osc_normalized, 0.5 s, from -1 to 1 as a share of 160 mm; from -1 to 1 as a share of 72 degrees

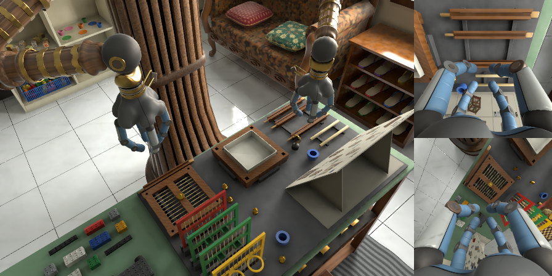R 461 -358 340, 0 0 -100, 100 -9 0, 30, tips 0 -25 179, 24 0 179, 0 25 179, -25 0 179. L 520 274 117, 0 0 -100, -71 70 0, 46, tips 0 33 179, 33 0 179, 0 -33 179, -33 0 179. Base. Camera 1054 -528 973, -58 35 -73, 58 81 -7

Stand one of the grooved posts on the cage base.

[0.000, 0.000, 0.000, 0.000, 0.000, 0.000, 0.69, 0.000, 0.000, 0.000, 0.000, 0.000, 0.000, 0.000, 0.000, 0.000, 0.000, 0.000, 0.000, 0.003, 0.006, -0.407, 0.000, 0.000, 0.000, 0.53, 0.000, 0.000, 0.000, 0.000, 0.000, 0.000, 0.000, 0.000, 0.000, 0.000, 0.000, 0.000, 0.000, 0.000, 0.000]
